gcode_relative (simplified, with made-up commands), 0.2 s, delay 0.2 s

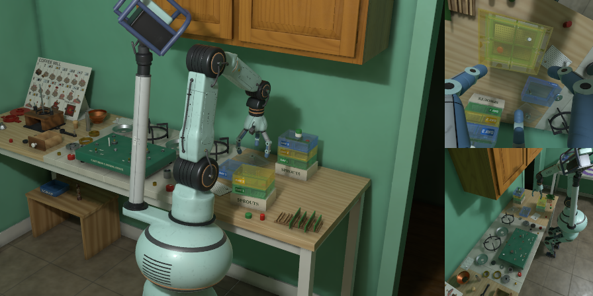R 333 -25 203, 0 3 -100, 19 98 3, 105, tips 0 -63 147, 50 29 147, -53 30 147. Base. Camera -1469 -986 1116, 78 48 -41, 52 -85 0

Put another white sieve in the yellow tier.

G91 G1 X19.1 Y15.1 Z-0.2 A0.8 B0.3 C-7.1 S73.3
M100 (thumb) 0.0 5.3 0.0
M100 (index) -6.0 -3.8 0.0
M100 (middle) 6.0 -4.1 0.0
